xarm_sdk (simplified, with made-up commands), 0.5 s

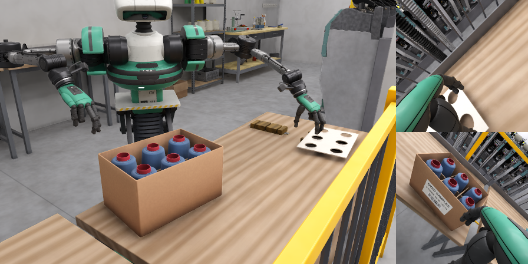R 397 -233 229, 0 -1 -100, 73 69 -1, 84, tips 15 -3 124, 24 96 126, 6 96 126, -10 40 66, -21 39 59. L 323 629 121, -1 0 -100, -87 -50 1, 83, tips 15 2 125, 24 -96 126, 7 -95 126, -10 -40 66, -21 -39 60. Base. Camera 1441 -106 597, -90 22 -37, 23 97 0
right.set_servo_cartesian([397.5, -233.1, 229.1, -179.3, 0.5, 133.3])
right.set_gripper_position(747)
right.move_thumb(14.6, -3.1, 124.5)
right.move_index(24.0, 96.3, 125.6)
right.move_middle(6.0, 96.1, 125.7)
right.move_ring(-9.7, 40.1, 65.9)
right.move_little(-21.1, 39.3, 59.5)
left.set_servo_cartesian([322.8, 629.0, 121.0, 179.5, 0.4, -60.0])
left.set_gripper_position(732)
left.move_thumb(15.4, 2.2, 124.6)
left.move_index(23.6, -95.5, 125.7)
left.move_middle(6.6, -95.5, 125.6)
left.move_ring(-10.1, -40.0, 65.9)
left.move_little(-21.2, -38.7, 59.7)
base.move(0.0, 0.0, 0.0)

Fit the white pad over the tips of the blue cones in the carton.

right.set_servo_cartesian([397.6, -233.0, 228.8, -179.3, 0.5, 133.3])
right.set_gripper_position(746)
right.move_thumb(14.7, -2.5, 124.5)
right.move_index(23.9, 96.1, 125.6)
right.move_middle(6.0, 96.3, 125.7)
right.move_ring(-9.7, 40.1, 66.1)
right.move_little(-21.2, 39.3, 59.2)
left.set_servo_cartesian([278.4, 742.4, 93.9, 180.0, 0.1, -50.8])
left.set_gripper_position(731)
left.move_thumb(15.5, 2.1, 124.6)
left.move_index(24.0, -95.2, 125.7)
left.move_middle(6.5, -95.7, 125.6)
left.move_ring(-10.2, -39.9, 65.8)
left.move_little(-20.9, -38.7, 59.7)
